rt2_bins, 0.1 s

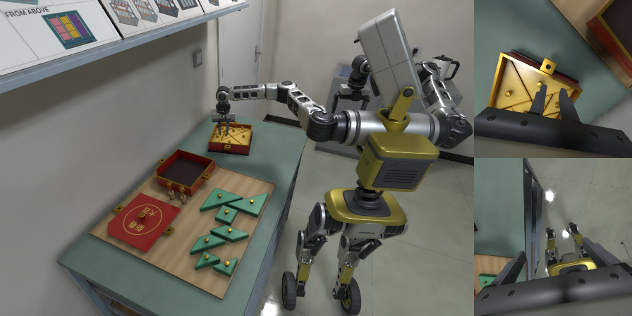R 274 52 1153, 0 0 -100, 0 -100 0, 110. L 350 603 974, 0 0 -100, -14 99 0, 25. Base. Camera -727 479 1664, 78 4 -62, 6 -100 2

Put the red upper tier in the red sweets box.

0 128 128 128 128 128 128 0 116 141 132 128 128 155 190 128 128 128
